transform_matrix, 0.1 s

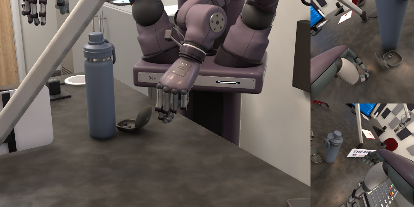R 600 -308 1040, 0 0 -100, 100 0 0, 114, tips 15 -24 137, 21 109 141, 4 109 141, -13 110 136, -28 111 118. L 698 25 818, -13 -13 -98, -93 35 8, 1, tips 15 -29 139, 15 -55 140, 7 -35 71, -9 -34 62, -22 -33 56. Camera 1846 297 1284, -91 -24 -34, -25 97 -2
right matrix: -0.001 1.000 -0.002 0.600 1.000 0.001 0.001 -0.308 0.001 -0.002 -1.000 1.040; gripper: 0.114; thumb: 0.015 -0.024 0.137; index: 0.021 0.109 0.141; middle: 0.004 0.109 0.141; ring: -0.013 0.110 0.136; little: -0.028 0.111 0.118
left matrix: -0.330 -0.935 -0.132 0.698 -0.928 0.347 -0.135 0.025 0.172 0.078 -0.982 0.818; gripper: 0.001; thumb: 0.015 -0.029 0.139; index: 0.015 -0.055 0.140; middle: 0.007 -0.035 0.071; ring: -0.009 -0.034 0.062; little: -0.022 -0.033 0.056

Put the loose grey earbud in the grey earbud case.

right matrix: -0.001 1.000 -0.001 0.601 1.000 0.001 0.000 -0.308 0.000 -0.001 -1.000 1.040
left matrix: -0.168 -0.982 -0.084 0.686 -0.973 0.178 -0.144 0.023 0.157 0.057 -0.986 0.835; gripper: 0.000; thumb: 0.016 -0.038 0.137; index: 0.017 -0.044 0.137; middle: 0.007 -0.036 0.067; ring: -0.009 -0.035 0.059; little: -0.022 -0.034 0.053
